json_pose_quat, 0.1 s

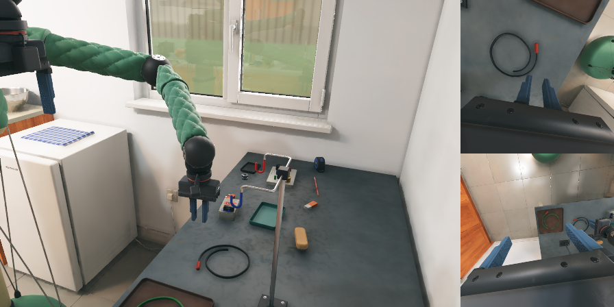R 690 -293 1348, 0 0 -100, 0 100 0, 110. L 883 47 965, -1 0 -100, -100 0 1, 22. Camera 1166 -723 1511, -23 90 -38, 97 25 2
{"right": {"position": [0.690, -0.293, 1.348], "rotation": [0.001, 0.000, -1.000, 0.000], "gripper": 0.110}, "left": {"position": [0.883, 0.047, 0.965], "rotation": [0.003, 0.706, -0.709, -0.002], "gripper": 0.022}}

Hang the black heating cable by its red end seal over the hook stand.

{"right": {"rotation": [0.000, 0.000, -1.000, 0.000]}, "left": {"position": [0.888, 0.021, 0.917], "rotation": [-0.001, 0.750, -0.661, -0.001]}}
